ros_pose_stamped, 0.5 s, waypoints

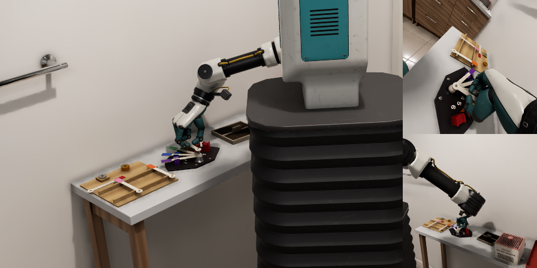R 349 -449 35, 1 0 -100, 81 58 1, 1, tips 17 35 107, 19 56 108, 6 44 68, -10 41 61, -21 40 55. Base. Camera 81 1389 840, 12 -92 -38, -99 -9 -9
pose: {position: {x: 0.3490, y: -0.4486, z: 0.0346}, orientation: {x: 0.456, y: 0.890, z: 0.002, w: 0.002}}
gripper: {position: 0.0005}
thumb: {thumb_x: 0.0173, thumb_y: 0.0345, thumb_z: 0.1066}
index: {index_x: 0.0185, index_y: 0.0559, index_z: 0.1081}
middle: {middle_x: 0.0061, middle_y: 0.0442, middle_z: 0.0684}
ring: {ring_x: -0.0096, ring_y: 0.0411, ring_z: 0.0607}
little: {little_x: -0.0215, little_y: 0.0403, little_z: 0.0551}
base: {forward: 0.0000, left: 0.0000, turn_left: 0.000}

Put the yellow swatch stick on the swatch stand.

pose: {position: {x: 0.3486, y: -0.4482, z: 0.0276}, orientation: {x: 0.456, y: 0.890, z: 0.002, w: 0.002}}
gripper: {position: 0.0004}
thumb: {thumb_x: 0.0174, thumb_y: 0.0361, thumb_z: 0.1055}
index: {index_x: 0.0185, index_y: 0.0534, index_z: 0.1068}
middle: {middle_x: 0.0060, middle_y: 0.0442, middle_z: 0.0684}
ring: {ring_x: -0.0097, ring_y: 0.0405, ring_z: 0.0612}
little: {little_x: -0.0213, little_y: 0.0403, little_z: 0.0551}
